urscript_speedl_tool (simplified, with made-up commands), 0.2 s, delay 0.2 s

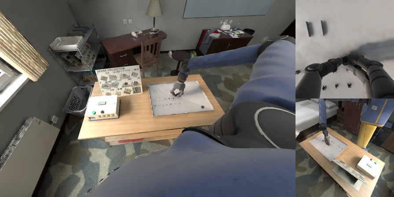R 300 819 665, 0 100 0, 100 0 -3, 11, tips 0 -18 175, 15 17 177, -15 15 177. Base. Head -26 53. Camera 1645, 0 80 60, 100 0 0

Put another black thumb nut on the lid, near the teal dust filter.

speedl(in_tool([-0.012, -0.043, -0.113, -0.04, 0.00, -0.09]), a=5)
rq_move(255)
set_thumb([0.000, 0.000, 0.000])
set_index([0.000, 0.000, 0.000])
set_middle([0.000, 0.000, 0.000])
set_base([0.000, 0.000, 0.00])
set_head([0.00, 0.00])
